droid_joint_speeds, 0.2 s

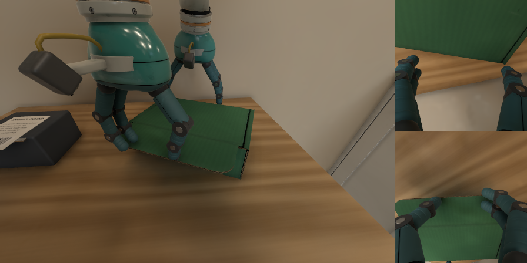R joints 110 15 -91 91 97 -72 15, 348 125 96, 0 0 -100, 15 99 0, 64, tips 0 -41 145, 12 40 147, -12 40 147. L joints 83 37 -65 80 65 -88 -30, 579 113 91, 23 10 -97, -4 99 10, 126, tips 0 75 146, 12 -74 147, -12 -74 147. Torso joints 472. Base. Head 12 35. Camera 194 18 240, 80 17 -57, 21 -98 0

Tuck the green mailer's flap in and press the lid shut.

[-0.07, -0.02, -0.05, -0.01, -0.07, 0.05, 0.00, 0.49, 0.000, 0.000, 0.000, 0.000, 0.000, 0.000, 0.000, 0.000, 0.000, -0.07, 0.00, -0.03, 0.04, -0.05, 0.05, 0.04, 0.00, 0.000, 0.000, 0.000, 0.000, 0.000, 0.000, 0.000, 0.000, 0.000, 0.000, 0.000, 0.000, 0.00, 0.00, 0.00]
